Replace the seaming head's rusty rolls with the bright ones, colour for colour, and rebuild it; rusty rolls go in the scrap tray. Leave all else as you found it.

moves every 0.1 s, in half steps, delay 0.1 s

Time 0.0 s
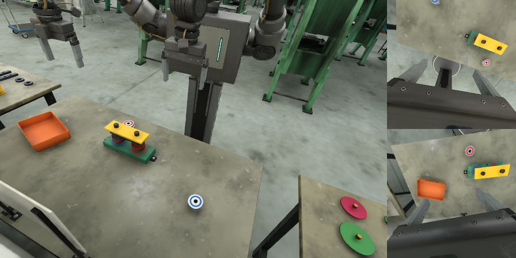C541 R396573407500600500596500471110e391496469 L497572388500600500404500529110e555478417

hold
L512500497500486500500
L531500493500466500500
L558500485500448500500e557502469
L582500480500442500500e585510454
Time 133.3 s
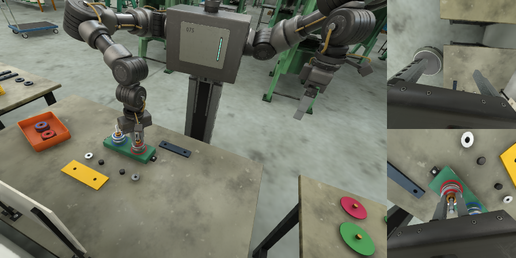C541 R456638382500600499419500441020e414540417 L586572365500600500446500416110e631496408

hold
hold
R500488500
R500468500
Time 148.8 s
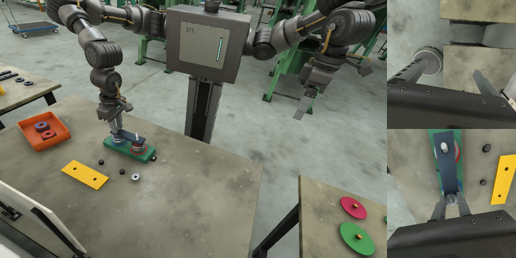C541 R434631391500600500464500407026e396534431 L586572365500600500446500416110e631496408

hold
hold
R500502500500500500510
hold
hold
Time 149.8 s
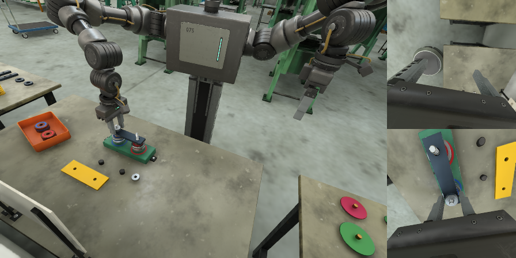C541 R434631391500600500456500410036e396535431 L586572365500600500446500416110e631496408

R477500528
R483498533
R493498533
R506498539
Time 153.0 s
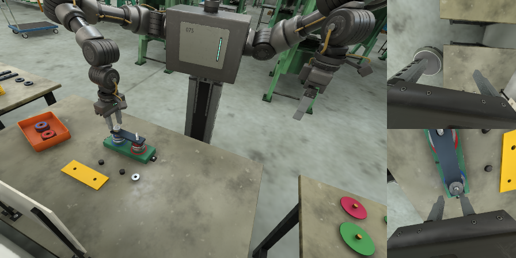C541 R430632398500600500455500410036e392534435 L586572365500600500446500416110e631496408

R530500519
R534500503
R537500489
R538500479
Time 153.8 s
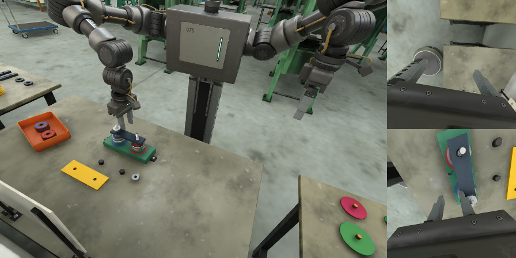C541 R442632398500600501455501410035e397534430 L586572365500600500446500416110e631496408

R485500462
R477500470
R470500481
R462500496
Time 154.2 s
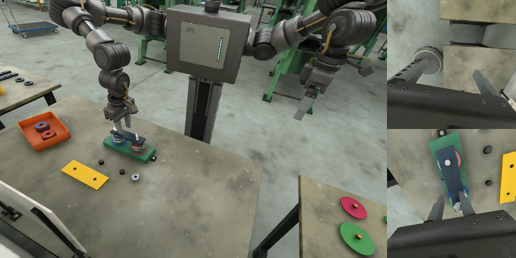C541 R440632392501600500456500410035e399535428 L586572365500600500446500416110e631496408

R461500510
R460500520
R464500523
R473500528e480494520
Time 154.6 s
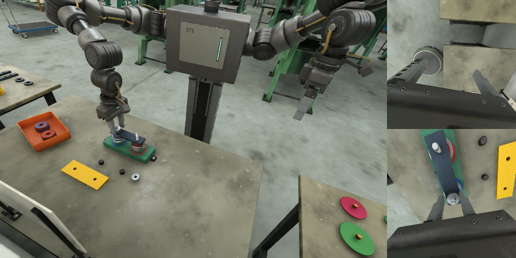C541 R433632393500600499456500410036e395535432 L586572365500600500446500416110e631496408

R485500531e482494518
R501500536e489494513
R511500537
R509500529
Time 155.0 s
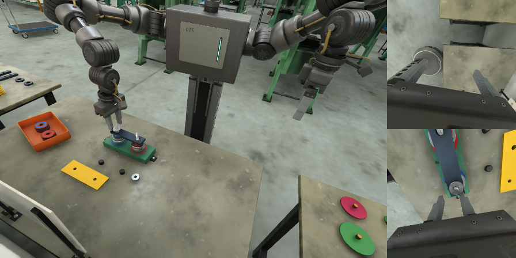C541 R430632399500600500455500411036e392534435 L586572365500600500446500416110e631496408

R497500514
R487500493
R482500474
R492500461
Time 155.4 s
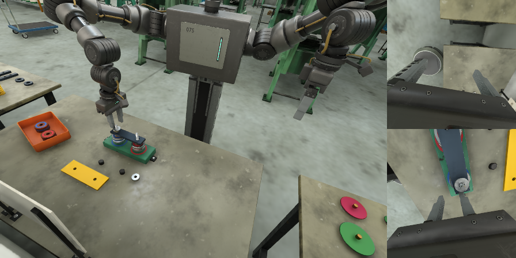C541 R430632400500600500456500410036e390534437 L586572365500600500446500416110e631496408

R504500456
R522500462
R531500473500492500500
R523500486500456500500
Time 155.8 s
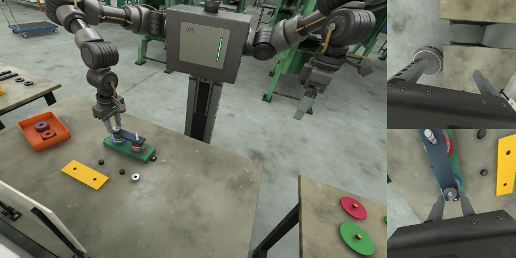C541 R431632393500600500456500410036e394535433 L586572365500600500446500416110e631496408

R511500495498416500500
R500498500498388500500e510478499
R500500502500382500500
R500498500500380500500
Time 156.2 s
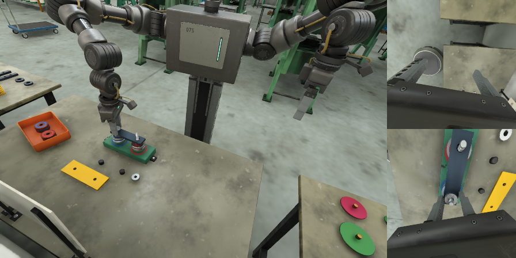C541 R433632391500600500509500400036e397533431 L586572365500600500446500416110e631496408

R502500500500386500500
R500498500500424500500
R500500502500464500500
hold
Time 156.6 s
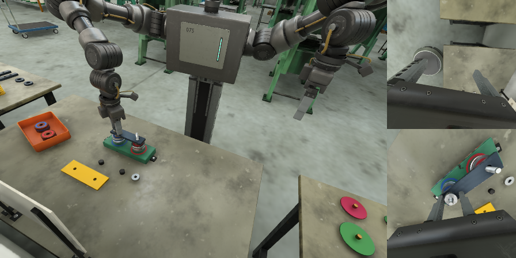C541 R434632391500600500566500425036e399530430 L586572365500600500446500416110e631496408

R500500502500500500464
R500500500
hold
hold
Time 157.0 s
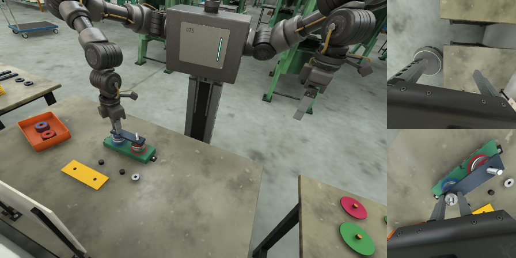C541 R433632392500600500566500425027e399530430 L586572365500600500446500416110e631496408

hold
hold
R500500500500542500500
R500500500500584500500
R500500500500610500500e492514501
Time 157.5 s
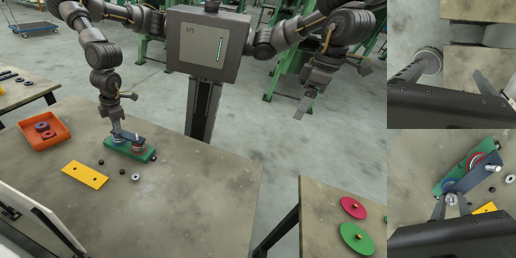C541 R433632392500600500561500421027e399530431 L586572365500600500446500416110e631496408

R500500500500614500500
R500500500500614500500
R500500500500614500500
R500500500500614500500e494514501
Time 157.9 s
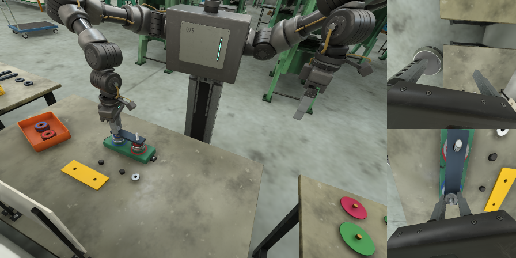C541 R433632392500600500492500400027e397533431 L586572365500600500446500416110e631496408

R500500500500614500500
R500500500500614500500
R500500500500614500500
R500500500500616500500e494514501
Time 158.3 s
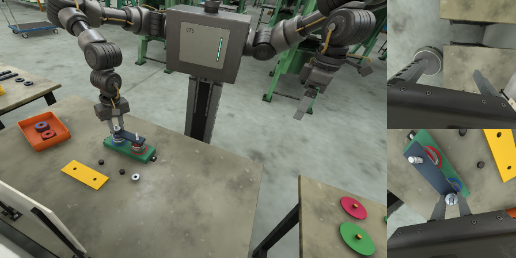C541 R433632392500600500420500440027e396536431 L586572365500600500446500416110e631496408

R500500500500614500500
R500500500500614500500
R500500500500614500500e496506502
R500500500500614500500e502490500
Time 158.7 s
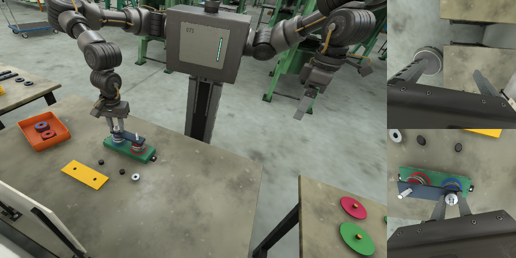C541 R433632392500600500401500511027e394539431 L586572365500600500446500416110e631496408

R500500500500616500500
R500500500500614500500
R500500500500616500500e496506502
R500500500500618500500e502490500
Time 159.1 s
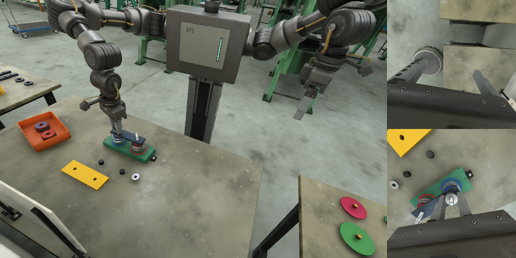C541 R433632392500600500427500569027e394539431 L586572365500600500446500416110e631496408

R500500500500614500500
R500500500500580500500
R498500498500540500500
R498500500
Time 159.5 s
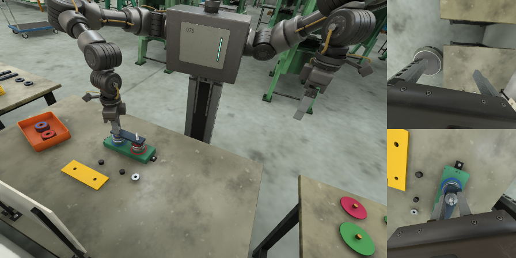C541 R434632392500600500487500599026e395539431 L586572365500600500446500416110e631496408

hold
hold
R500500500500536500500
R500500500500570500500
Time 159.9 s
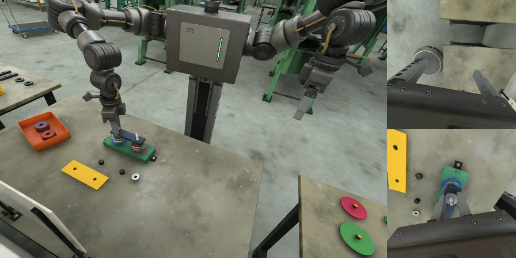C541 R433632392500600500489500599026e394539431 L586572365500600500446500416110e631496408

R500500500500592500500e500496500
R498500500500592500500e502488500
R498500500500568500500
R500500500500540500500
